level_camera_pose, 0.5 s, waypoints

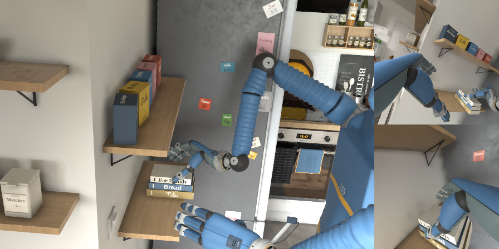R -19 860 1576, -81 59 2, -20 -31 93, 129, tips 28 -1 199, 37 153 200, 7 154 200, -23 154 194. L 111 768 1064, -21 42 89, 93 37 5, 154, tips 26 17 196, 37 -167 199, 7 -168 200, -22 -169 194. Camera 992, 2 38 92, 100 -5 0
R495715644419559502480469593129t500500500i500500500m500500500r500500500 L528692516479542589593537505154t500500500i500500500m500500500r500500500

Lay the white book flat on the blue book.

R519702642419559502480470593131t499498499 L528692516479542588593537505154
